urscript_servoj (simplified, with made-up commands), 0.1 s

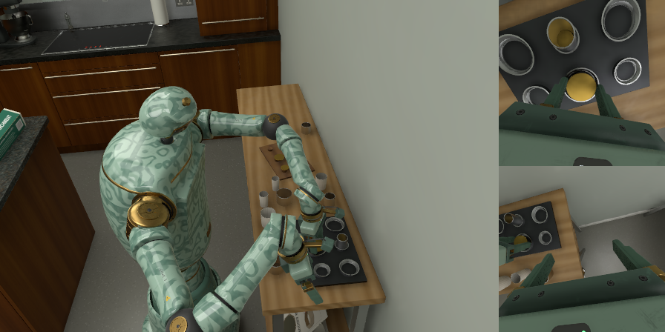R joints 80 62 -55 117 114 -115 -103, 502 -297 184, 38 7 -92, 18 -98 0, 110. L joints 102 0 -108 74 -112 81 32, 528 -56 42, 16 -6 -99, -34 -94 0, 53. Torso joints 310. Base. Camera 453 -898 1028, -12 78 -62, 99 10 -6
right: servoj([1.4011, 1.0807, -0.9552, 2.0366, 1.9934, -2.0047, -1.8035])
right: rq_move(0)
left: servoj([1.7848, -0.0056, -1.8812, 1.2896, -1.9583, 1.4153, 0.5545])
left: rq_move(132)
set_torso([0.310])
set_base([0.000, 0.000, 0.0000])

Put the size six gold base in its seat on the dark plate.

left: servoj([1.7746, -0.0069, -1.8857, 1.2898, -1.9665, 1.4059, 0.5638])
left: rq_move(155)
